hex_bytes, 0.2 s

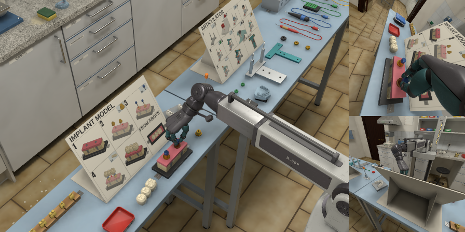R 3 1250 1088, 0 100 1, -90 1 -43, 8, tips 17 35 122, 24 58 122, 5 59 123, -8 28 64, -17 31 56. Base. Camera 2227, -1 71 70, 100 1 0

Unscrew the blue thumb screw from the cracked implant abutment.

8027FA7FE7F87EC2B5FFF800800800800800800800800800800800800800800800800800800
